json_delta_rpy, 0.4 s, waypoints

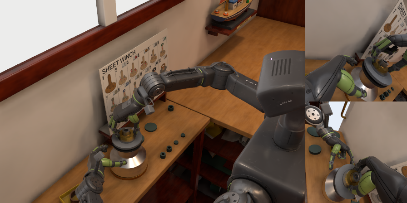R 540 28 177, 0 -2 -100, 76 65 -1, 45, tips 15 13 124, 24 73 125, 6 72 125, -10 40 61, -21 40 55. L 545 94 107, -11 -90 -42, -99 12 2, 88, tips 15 4 124, 24 -98 125, 6 -99 125, -10 -40 66, -22 -39 59. Base. Camera -53 669 979, 47 -64 -61, -81 -59 0

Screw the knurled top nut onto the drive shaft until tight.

{"right": {"position": {"x": 0.6, "y": -0.9, "z": 1.0}, "rotation": {"roll": -0.1, "pitch": -0.4, "yaw": -17.4}, "grip": 0.32, "thumb": {"thumb_x": 2.7, "thumb_y": 29.9, "thumb_z": -6.1}, "index": {"index_x": -1.7, "index_y": -15.8, "index_z": -3.3}, "middle": {"middle_x": -0.2, "middle_y": -14.5, "middle_z": -4.1}, "ring": {"ring_x": 0.0, "ring_y": 0.0, "ring_z": -2.9}, "little": {"little_x": 0.0, "little_y": 0.2, "little_z": -2.5}}, "left": {"position": {"x": 0.2, "y": 0.0, "z": -0.3}, "grip": 0.92, "thumb": {"thumb_x": -0.5, "thumb_y": 0.5, "thumb_z": 0.0}, "index": {"index_x": 0.1, "index_y": -0.8, "index_z": 0.0}, "middle": {"middle_x": 0.0, "middle_y": -0.4, "middle_z": 0.0}, "ring": {"ring_x": 0.0, "ring_y": 0.0, "ring_z": -0.1}, "little": {"little_x": 0.5, "little_y": -0.4, "little_z": -0.1}}, "base": {"forward": -0.1, "left": -0.1, "turn_left": 0.0}}
